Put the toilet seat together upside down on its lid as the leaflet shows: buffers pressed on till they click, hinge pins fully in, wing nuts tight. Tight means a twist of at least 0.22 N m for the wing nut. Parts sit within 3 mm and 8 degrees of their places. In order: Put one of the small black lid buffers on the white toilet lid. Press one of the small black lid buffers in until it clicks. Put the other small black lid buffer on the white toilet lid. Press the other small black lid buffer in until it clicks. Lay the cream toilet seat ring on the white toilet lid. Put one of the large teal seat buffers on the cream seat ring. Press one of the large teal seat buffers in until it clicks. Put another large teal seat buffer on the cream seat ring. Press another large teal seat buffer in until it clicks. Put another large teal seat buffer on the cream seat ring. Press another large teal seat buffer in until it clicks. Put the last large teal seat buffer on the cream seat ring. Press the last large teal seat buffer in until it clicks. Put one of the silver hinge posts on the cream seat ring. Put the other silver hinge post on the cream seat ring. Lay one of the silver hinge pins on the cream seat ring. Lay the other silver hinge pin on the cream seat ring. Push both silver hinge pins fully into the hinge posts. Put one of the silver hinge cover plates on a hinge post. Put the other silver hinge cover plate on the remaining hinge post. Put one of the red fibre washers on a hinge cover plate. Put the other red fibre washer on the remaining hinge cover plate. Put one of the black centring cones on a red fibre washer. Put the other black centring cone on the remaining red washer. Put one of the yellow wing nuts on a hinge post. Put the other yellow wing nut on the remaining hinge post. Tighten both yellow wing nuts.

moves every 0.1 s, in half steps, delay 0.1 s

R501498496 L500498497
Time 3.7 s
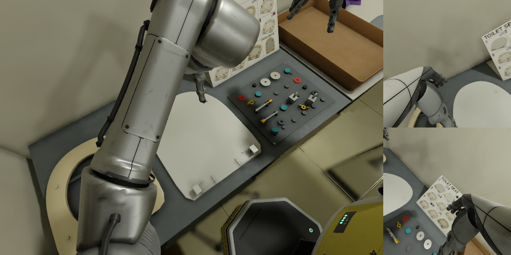C563 R588598390500600500425500566104t509490633i525612635m507613635r489613631e688562340 L493598333500600500575500433104t509510633i525388635m506387635r489387631e477567238

hold
hold
Re500496503 Le497500503
L501500496
R501500496e501490504 L501500496e496494501
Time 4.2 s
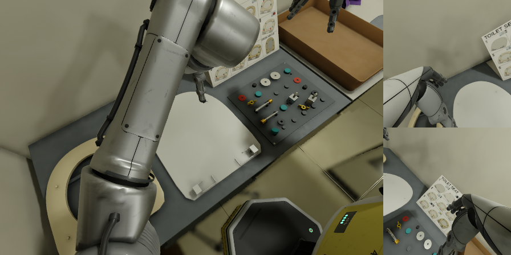C563 R587598390500600500425500566104t509490633i525612635m507613635r489613631e688561340 L493598333500600500575500433104t509510633i525388635m506387635r489387631e477567238

Re501488504 Le496492501
Re501484504 Le496490501
Re501484504 Le494492503
Re503478503 Le494488503
Re501474501 L500500497e494488503
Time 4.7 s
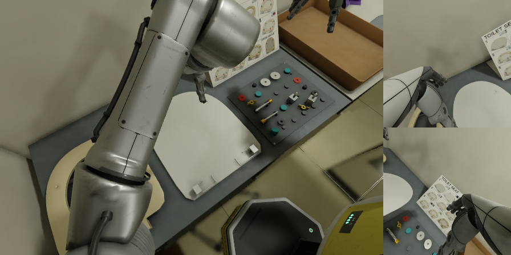C563 R587598390500600499425500566104t509490633i525612635m507613635r489613631e689556340 L493598333500600500575500433104t509510633i525388635m506387635r489387631e475563238

Re501472501 Le493486501
Re500470503 Le493486501
R503498497e501468504 Le492484503
Re500468506 Le492484503
Re499466507 Le493482504
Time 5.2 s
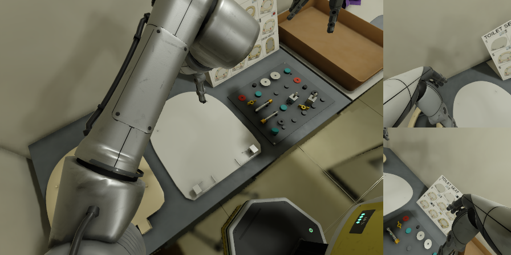C563 R588598390500600499425500566104t509490633i525612635m507613635r489613631e690546339 L493598333500600500575500433104t509510633i525388635m506387635r489387631e473558238

R501500496e497466508 Le493482504
Re499468510 Le494482503
Re497472511 Le494482503
Re499474513 Le494484503
Re497476514 Le494482503
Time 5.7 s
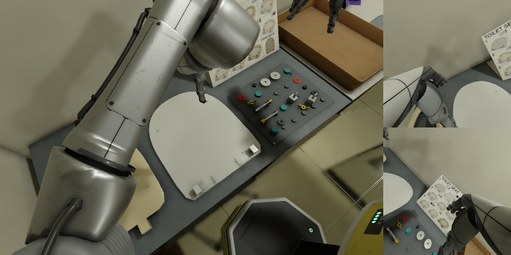C563 R588598390500600499425500566104t509490633i525612635m507613635r489613631e689535340 L493598333500600500575500433104t509510633i525388635m506387635r489387631e471553238

Re499478516 Le496482504
Re497480517 Le496484504
Re499482518 Le496484504
Re500484520 Le496482504
Re499486521 Le496482504
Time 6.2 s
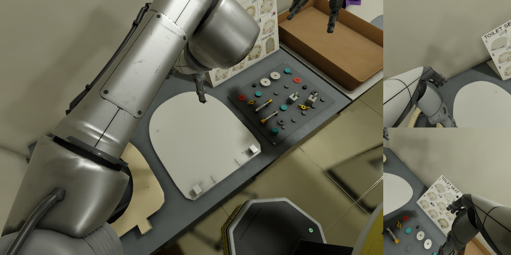C563 R588599390500600499425501566104t509490633i525612635m507613635r489613631e689529342 L493598333500600500575500433104t509510633i525388635m506387635r489387631e470548239

Re499488521 Le496482504
Re500492523 Le497482506
Re501494521 Le499482504
Re500496520 Le499484504
Re500498520 Le499486504
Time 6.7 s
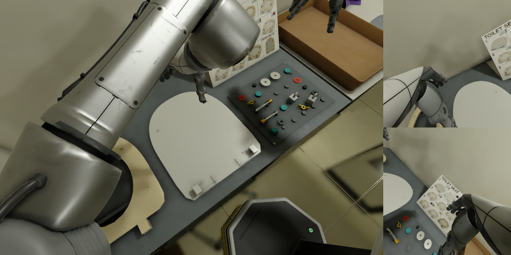C563 R588599390500600499425501566104t509490633i525612635m507613635r489613631e689522347 L493598333500600500575500433104t509510633i525388635m506387635r489387631e469542240

Re501500521 Le499484504
Re501502521 Le499484504
Re501502518 Le500486506
Re501506516 Le501488504
R501496496e501508513 Le500490503
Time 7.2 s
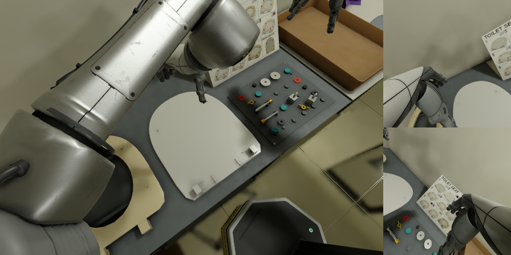C563 R588599390500600499425501566104t509490633i525612635m507613635r489613631e689520351 L493598333500600500575500433104t509510633i525388635m506387635r489387631e468537240

Re501506510 Le500492503
Re500508508 L499496496e500494503
R500496497e500508508 Le500496503
Re500508508
hold
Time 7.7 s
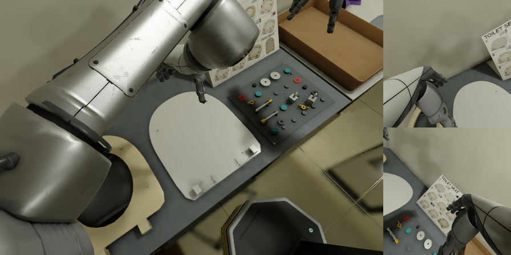C563 R588598390500600499425500566104t509490633i525612635m507613635r489613631e690519353 L493598333500600500575500433104t509510633i525388635m506387635r489387631e468535240

hold
R501496496
hold
hold
hold
B502503493
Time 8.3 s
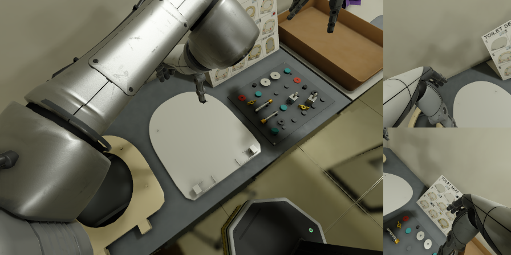C563 R588598390500600499425500566104t509490633i525612635m507613635r489613631e690519353 L493598333500600500575500433104t509510633i525388635m506387635r489387631e468535240

B508509478
B514516461
B519521449
B521523443
B520522445
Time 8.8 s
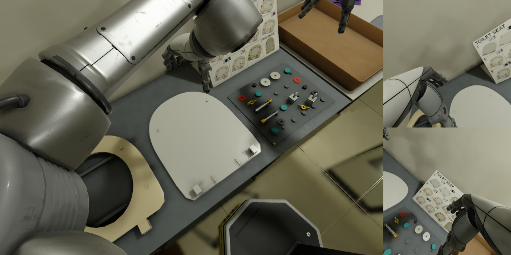C563 R599598390500600499434500576104t509490633i525612635m507613635r489613631e697520338 L498598346500600500565500424104t509510633i525388635m506387635r489387631e461535260

B517518454
B511512469
B504505487
hold
hold
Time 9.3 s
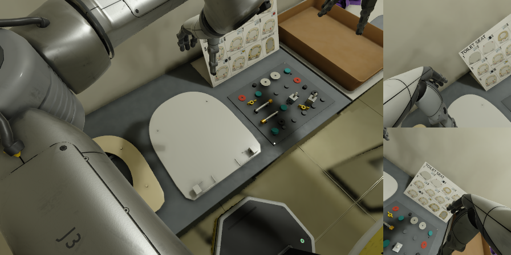C563 R610598389500600499444500583104t509490633i525612635m507613635r489613631e700519328 L505598358500600499556499417104t509510633i525388635m506387635r489387631e458535274

hold
hold
hold
L499498497
hold
